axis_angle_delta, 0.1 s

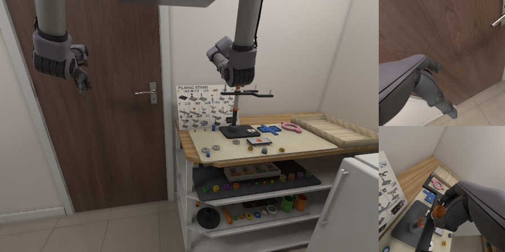R 453 -420 309, 0 0 -100, 0 -100 0, 31, tips 15 22 124, 22 68 126, 5 69 125, -12 43 56, -28 40 51. L 592 424 272, 0 0 -100, -100 0 0, 96, tips 15 12 123, 26 -105 124, 5 -106 125, -16 -106 122, -40 -102 103. Base. Camera -480 37 471, 91 -17 -38, -19 -98 1

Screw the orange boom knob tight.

right position: 0.0 0.1 0.1; rotation: -0.04 0.96 0.27 0.2; gripper: 1.6; thumb: 0.2 0.9 -0.2; index: 0.0 -0.5 -0.1; middle: 0.0 -0.5 -0.2; ring: 0.0 0.0 0.0; little: 0.0 -0.1 0.0
left position: 0.0 0.0 0.0
base: 0.0 0.0 0.0
